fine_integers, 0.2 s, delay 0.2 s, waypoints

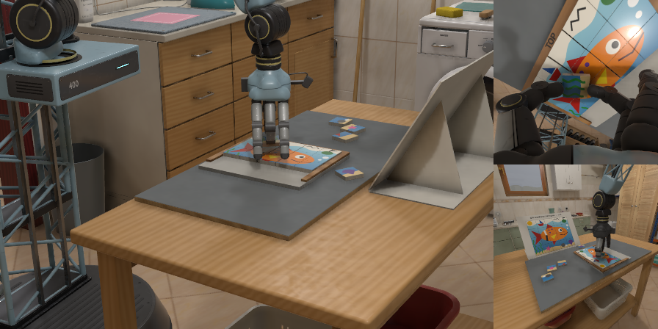R 623 100 58, -1 3 -100, 45 -89 -3, 39, tips 0 -33 158, 30 114 165, 0 30 160, -30 113 165. Camera 1407 -1544 667, -43 83 -35, 89 45 -3
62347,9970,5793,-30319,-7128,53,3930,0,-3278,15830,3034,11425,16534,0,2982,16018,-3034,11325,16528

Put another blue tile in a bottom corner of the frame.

56107,2353,5793,-30999,510,8,2451,0,-3107,15732,3034,11416,16542,0,2679,15917,-3034,11330,16522
